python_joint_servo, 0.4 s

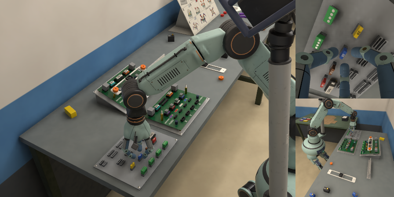R joints -55 25 90 -10 59 42, 295 434 33, -1 2 -100, 95 30 0, 27, tips 0 -21 147, 18 11 146, -19 11 146. Torso joints 154. Base. Camera -335 869 820, 64 -50 -59, -64 -76 -6
arm.servo_j([-0.963, 0.440, 1.563, -0.168, 1.021, 0.731])
arm.gripper.move(0.027)
arm.move_thumb(0.000, -0.021, 0.147)
arm.move_index(0.018, 0.011, 0.146)
arm.move_middle(-0.019, 0.011, 0.146)
torso.move(0.154)
base.move(0.000, 0.000, 0.000)

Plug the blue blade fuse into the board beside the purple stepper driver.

arm.servo_j([-0.960, 0.447, 1.573, -0.170, 1.002, 0.732])
arm.gripper.move(0.025)
arm.move_thumb(0.000, -0.019, 0.146)
arm.move_index(0.016, 0.009, 0.146)
arm.move_middle(-0.017, 0.009, 0.146)
